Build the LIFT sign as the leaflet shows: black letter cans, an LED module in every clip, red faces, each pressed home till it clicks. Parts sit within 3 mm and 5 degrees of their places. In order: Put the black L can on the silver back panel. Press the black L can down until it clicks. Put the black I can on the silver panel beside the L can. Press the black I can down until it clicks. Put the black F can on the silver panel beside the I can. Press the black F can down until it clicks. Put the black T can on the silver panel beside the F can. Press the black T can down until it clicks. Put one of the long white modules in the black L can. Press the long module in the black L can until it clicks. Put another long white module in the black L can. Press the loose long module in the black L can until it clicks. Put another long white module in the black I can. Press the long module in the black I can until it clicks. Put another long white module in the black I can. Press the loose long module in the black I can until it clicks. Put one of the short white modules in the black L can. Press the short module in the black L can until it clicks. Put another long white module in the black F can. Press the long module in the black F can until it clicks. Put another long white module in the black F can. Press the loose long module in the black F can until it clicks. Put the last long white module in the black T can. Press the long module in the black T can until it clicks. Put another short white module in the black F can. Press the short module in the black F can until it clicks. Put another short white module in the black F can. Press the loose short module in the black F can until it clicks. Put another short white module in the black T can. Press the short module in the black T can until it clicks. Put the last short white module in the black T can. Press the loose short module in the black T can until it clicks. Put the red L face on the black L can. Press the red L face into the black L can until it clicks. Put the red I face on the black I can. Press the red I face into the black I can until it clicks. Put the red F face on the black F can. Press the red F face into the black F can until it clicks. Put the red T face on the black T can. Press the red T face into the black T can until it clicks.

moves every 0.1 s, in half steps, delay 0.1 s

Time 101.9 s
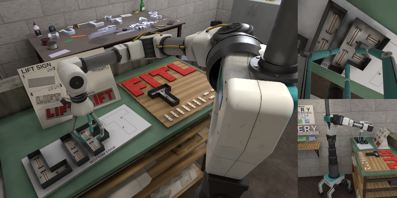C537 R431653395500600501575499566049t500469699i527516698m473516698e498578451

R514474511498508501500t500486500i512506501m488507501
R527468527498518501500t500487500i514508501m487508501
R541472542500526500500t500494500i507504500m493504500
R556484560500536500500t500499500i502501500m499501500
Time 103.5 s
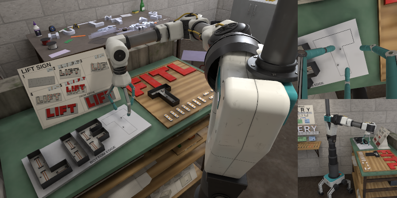C537 R467649438500600500599500483078t500455699i540523699m461523699e550563472

R569496578500548500500
R568496576500548500500
R569498578500548500500
R567498579502548499500
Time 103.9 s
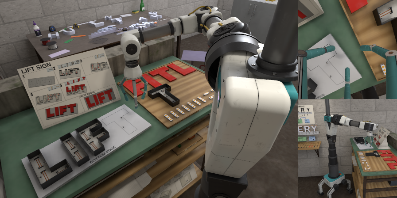C537 R478648452500600500590500456078t500455699i540523699m461523699e565556472

R569498578502548499500
R568498576500546500500
R564498571500544500500
R557500563500540500500
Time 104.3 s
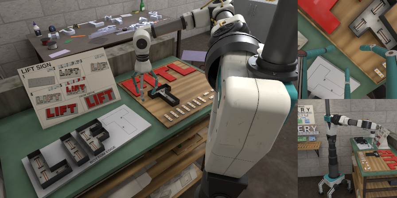C537 R490649466500600500573500432078t500455699i540523699m461523699e577549470

R548504552500534500500
R533510535500524500500
R521514521
R508510507502506499500
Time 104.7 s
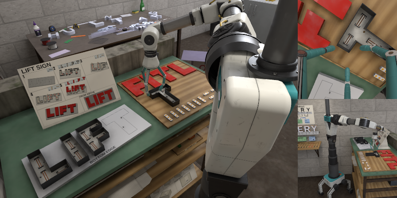C537 R497650475500600500559500419078t500455699i540523699m461523699e581546469

R503504501
hold
hold
hold
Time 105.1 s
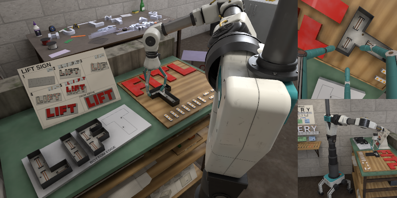C537 R498651475500600500558500418078t500455699i540523699m461523699e581546469

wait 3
R498496496
hold
hold
R501498497
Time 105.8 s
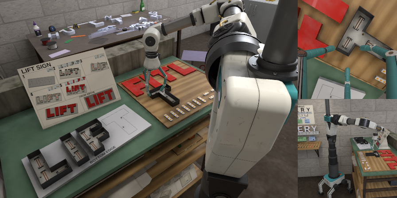C537 R498651475500600500558500418078t500455699i540523699m461523699e581546469

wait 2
R507498501
R513496505
R525496515
R536496523e522490491
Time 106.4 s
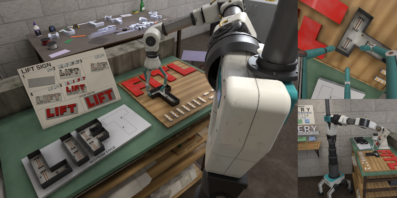C537 R499651476500600500558500418078t500455699i540523699m461523699e582545468

R547498533e530484488
R551500535e531484487
R544506532500502500500
R531514523
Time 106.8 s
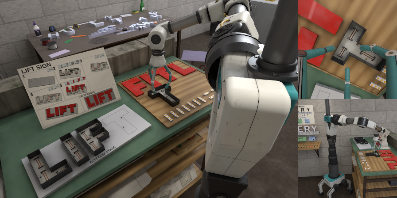C537 R507652483500600500558500418078t500455699i540523699m461523699e587542466

R519524511
R508530503
R504530498
R501526497500500500500
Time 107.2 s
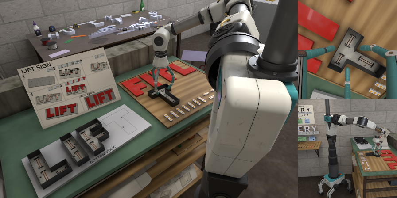C537 R509657484500600500557500418078t500455699i540523699m461523699e587543466

R501516497
R500508496
hold
hold
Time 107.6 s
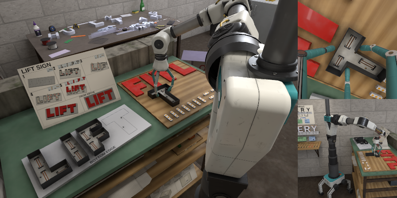C537 R509659484500600500557500418078t500455699i540523699m461523699e586543467

hold
Rt500506500i495497500m505497500
Rt500511500i490495500m510494500
Rt500512500i490494500m510494500
Rt500501500i499500500m501500500
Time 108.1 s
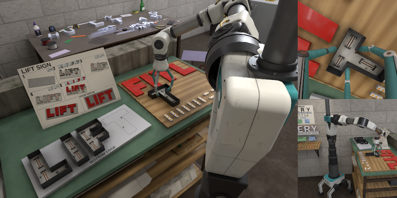C537 R509659484500600500557500418063t500462700i532520700m468519700e586543467

Rt500508498i492494498m509494498
Rt500517496i481488495m519487495
Rt500523494i474483492m526483492
Ri477483493m522483493
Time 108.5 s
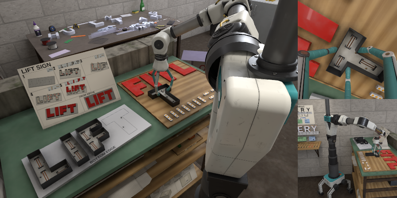C537 R509659484500600500557500418057t500463699i529519699m472519699e586543467

R501496497t500525494i475481492m524482492
R501492497i476481492m523481492
R501484497
R501474497
R501466497i477480492m523480492
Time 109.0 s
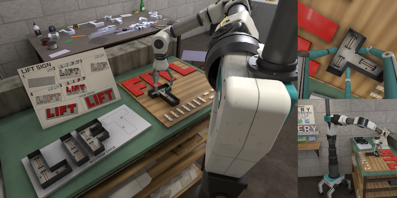C537 R509658484500600500557500418057t500464699i529519699m472518699e586543466

R501458497
R501458497
R501464497
R501474497i478479492m522479492
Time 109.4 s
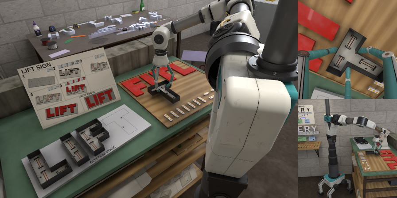C537 R509651484500600500557500418057t500463699i529519699m472518699e588541466

hold
hold
hold
R500490496i478479493m521479493
R496482491
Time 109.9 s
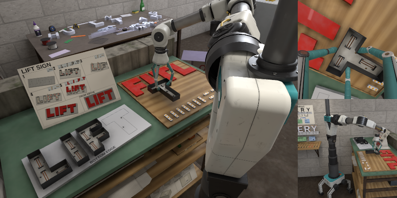C537 R509650484500600500557500418057t500463699i529518699m472518699e589541465

R483474479
R466470467500498500500i479478493m520479493
R444476449500496500500
R426486436500494500500
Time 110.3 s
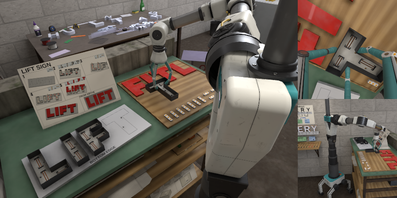C537 R504646480500600500558500418056t500462699i529517699m472517699e587542466

R413494422i480479493
R406496417500494500500
R404496413
R404496413500494500500i481478493m519480493
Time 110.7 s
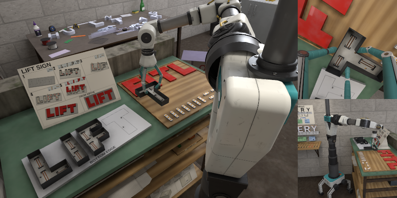C537 R489645467500600500561500420056t500462699i529517699m472517699e575550470

R403496414500494500500
R403496414500494500500
R404496413500494500500e398550505
R405496415e395544500
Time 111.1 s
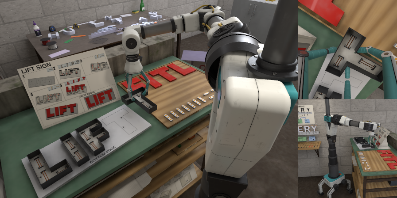C537 R472645452500600500563500423057t500462699i529517699m472517699e557561472

R408496416501494502500i482478493m518479493e397538494
R413498422
R426500431500496500500
R440502445500496500500
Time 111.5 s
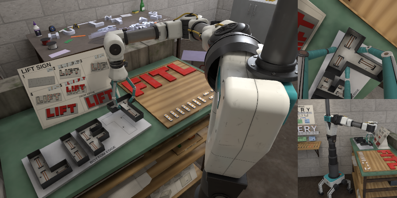C537 R456646439500600500565500424057t500462699i529516699m472516699e539567471

R462508463
R478510477i483478493m517479494
R493508490
hold
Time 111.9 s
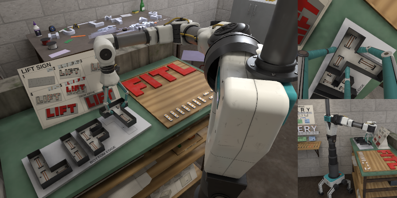C537 R451647434500600500566500425057t500461699i529516699m472516699e532570469

Rm516479493
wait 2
Ri483479493m515479494
R501498497
R502500495499500498500
R504506494497502499500
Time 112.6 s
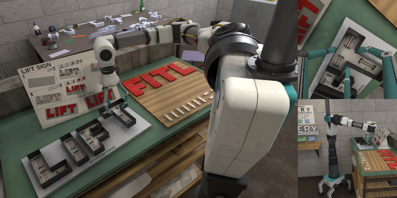C537 R451648434500600500566500425057t500461699i529516699m472516699e532570469

R504518494
R503528496
R502532499499500498500
R501528497
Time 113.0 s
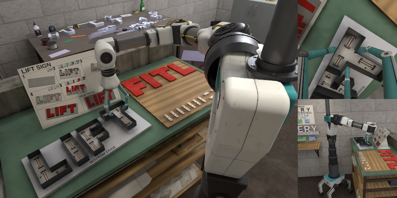C537 R451652434501600499566499425057t500461699i529516699m472516699e532572469

R501520497
R503514496
R503508496
R501506497
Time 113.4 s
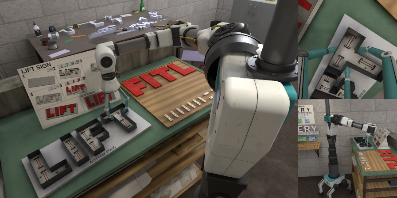C537 R452656434501600498566498425057t500461699i529516699m472516699e532573468

R501504497
R501502497
R501500497
hold
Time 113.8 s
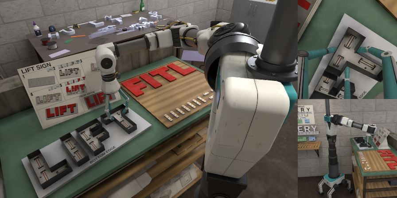C537 R451657434501600499566498425058t500460699i529516699m472516699e532573468

hold
R501498497t500513498i491489497m508490497
Rt500499500i500500501m500500501
Ri501500500m499500500
Rt500499500i501501500m498501500
Rt500499500i502501500
Rt500498500i502501500m497501500
Rt500495500i508504500m491504500
Ri507504500m491505500
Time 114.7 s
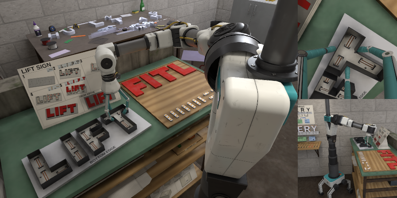C537 R451657434501600498566498425067t500456699i533519699m467519699e532573468

Rt500499500i505503500m495503500
Rt500502500i501501500
R501494497
R501484497
R501474497
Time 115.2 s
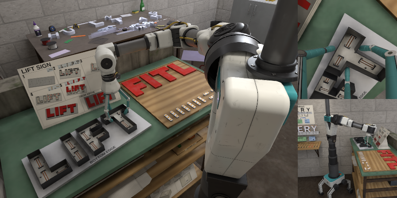C537 R451657434501600498566498425075t500456699i538521699m462522699e532573468

R501466497
R504468494t500505500i495498500m505497500
R508476489t500511500i490495500m510495500
R517486481503500501500t500512500i490494500m510494500
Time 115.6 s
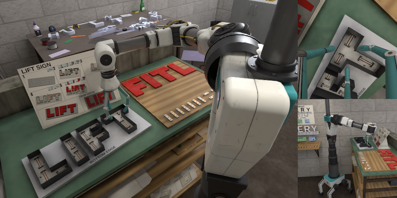C537 R452652433501600498566498425069t500459699i536521699m465520699e532572469

R527492469t500511500i490494500m510495500
R532496465t500501500i497498499m503498499
R529498468501500502500t500501500i497499499m503498499
R518498478t500503500i498499500m502499500
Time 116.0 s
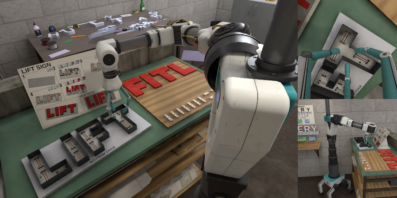C537 R456651429501600500566499425047t500469699i525515699m475515699e534571469

R510498488t500503500
R504498494t500501500i498499500
R501500497i500499500
R501504497t500501500i498499500m502499500
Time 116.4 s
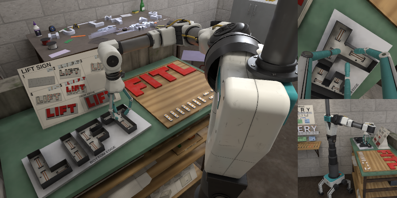C537 R457651427500600500566500425042t500471699i523514699m477514699e535571469

R501510497i501500501m500500501
R501516497i498499500m502499500
R501518497i501501500m499500500
R502522499
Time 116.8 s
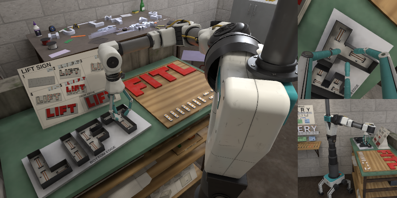C537 R457652427500600500566500425040t500473699i523513699m478513699e535572469

R502526499m498501501
R502528499
Ri500502502m497501502
R502526499i499502503
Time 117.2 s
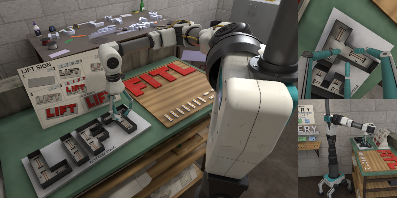C537 R457653427500600499566499425040t500473699i525513697m478513698e535572469

Rm496502503
Ri499502504m495502504
Ri499503504
Ri499503504m494503504
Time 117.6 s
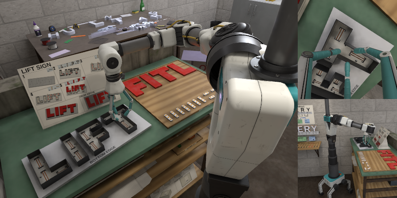C537 R457653427500600499566499425040t500473699i524512698m478513698e535572469

hold
R502524499t500496501i503506504m490505504
R502516499m489506504
R504502500503498501500t500505501i496500502m502499502
R510484497501494502500t500513500i496498501m503498501
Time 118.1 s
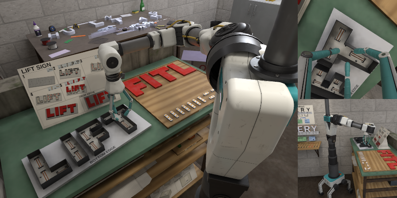C537 R457652427501600499566499425042t500471700i523513700m477513700e535572469

R521474498501486502500i495497500m505497500
R535470499501478502500i494496499m507497499
R549476501501468502500t500503499i495497498m505497498
R558488501500460500500m504498499
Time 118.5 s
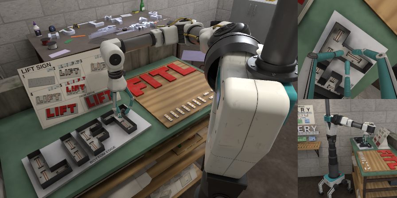C537 R462649428500600500574500433024t500483700i516509699m484510699e540569470

R563494501500454500500i499499500m501499500
R567498501500452500500t500499501
R568498503500452500500
R568498503500454500500
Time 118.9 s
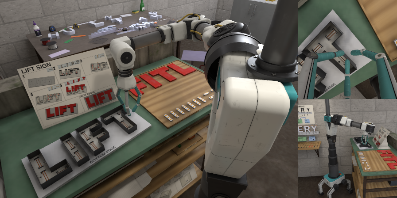C537 R473648428499600500590500456022t500483700i515509699m484509699e550565472

R566498503499454498500
R565498502499454498500
R567498501502452499500
R567496501500452500500
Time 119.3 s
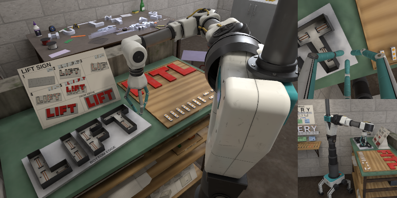C537 R484648429500600500598500483022t500483700i515509699m484509699e560560472

R568498503500452500500
R566498503500454500500
R566498503500454500500
R565498502500454500500
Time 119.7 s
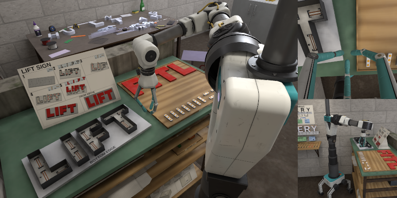C537 R495648431499600500599501511022t500483700i515509699m484509699e571553471

R567500501499454498500
R567502501499454498500
R565504502500454500500e565460477
R565510502500454500500e562460477
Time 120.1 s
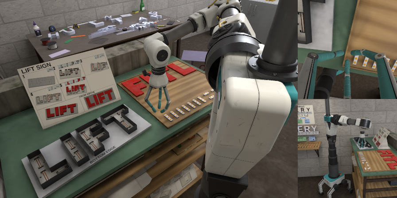C537 R507649431500600500592500538022t500483700i515509699m484509699e581546468

R559518502500458500500
R550528502500464500500
R536532500500474500500
R521530498500484500500
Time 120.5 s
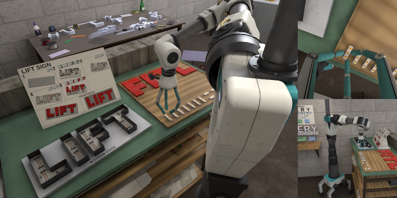C537 R516653432500600500582500558022t500483700i515509699m484509699e588541466

R512520497
R505512497
hold
hold
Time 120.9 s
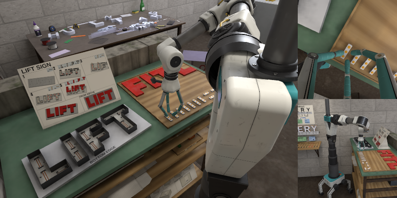C537 R517656432500600500580500560022t500483700i515509699m484509699e588541466

hold
R498502496500504500500
R498508496500506500500
R498514496500506500500
R501516497
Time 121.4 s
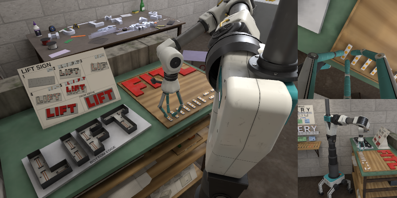C537 R517658432500600500581500558022t500483700i515509699m484509699e587542466

R501516497
R501512497
R501510497
R501506497
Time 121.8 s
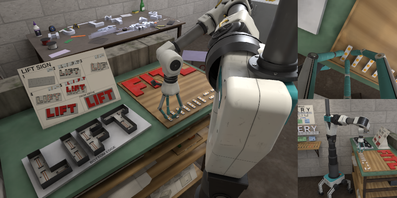C537 R517660432500600500582500558022t500483700i515509699m484509699e586543467

hold
hold
Rt500504499i498499500m502499500
Rt500506499i496498500m504498500
Rm504498500
